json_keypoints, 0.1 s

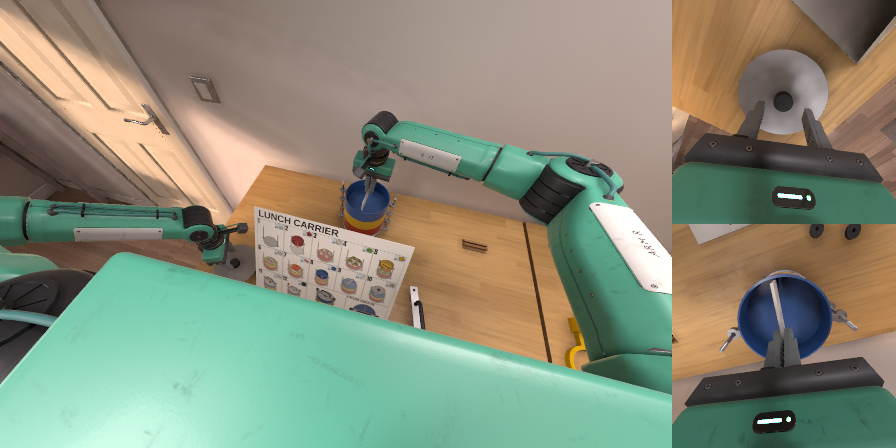R 621 35 194, 0 0 -100, 14 99 0, 3. L 332 431 58, 0 -1 -100, -93 -38 1, 54. Base. Camera 123 20 739, 52 13 -84, 25 -97 0
{"right": {"points": [621.3, 34.7, 313.6, 619.5, 23.3, 193.6, 622.7, 45.9, 193.6]}, "left": {"points": [332.3, 431.9, 178.0, 297.8, 417.3, 58.2, 366.1, 445.3, 57.8]}, "base": [0.0, 0.0, 0.000]}

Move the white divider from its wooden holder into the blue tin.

{"right": {"points": [621.5, 35.6, 307.6, 619.9, 25.4, 187.6, 622.8, 45.5, 187.6]}, "left": {"points": [332.3, 431.8, 178.0, 297.8, 417.2, 58.2, 366.1, 445.2, 57.9]}, "base": [0.0, 0.1, 0.000]}
